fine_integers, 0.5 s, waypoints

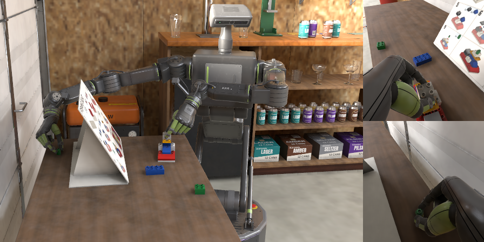R 559 -598 763, 26 54 -80, 90 -44 -1, 4, tips 15 32 124, 16 58 125, 6 45 62, -10 43 56, -22 42 51. L 485 -185 830, 11 -56 -82, -99 -16 -3, 14, tips 17 -27 124, 15 -66 125, 7 -45 63, -10 -43 56, -22 -42 51. Base. Camera 2023 78 1382, -94 -13 -31, -14 99 2
55880,-59806,76281,-22903,-14209,-7622,422,1505,3211,12385,1616,5763,12510,650,4504,6228,-1043,4268,5601,-2175,4173,5102,48485,-18515,82982,20340,-17561,6731,1415,1732,-2656,12408,1536,-6595,12502,660,-4546,6303,-984,-4281,5585,-2222,-4153,5097,0,0,0

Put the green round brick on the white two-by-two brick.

56078,-59777,76881,-22836,-14314,-7579,0,1648,4297,12073,1774,4789,12186,647,4503,6214,-1066,4302,5580,-2100,4084,5174,48457,-18318,82982,20383,-17574,6501,16,1912,-5728,11163,2055,-3583,11161,659,-4461,6255,-1012,-4340,5542,-2119,-4146,5107,-22,-41,2
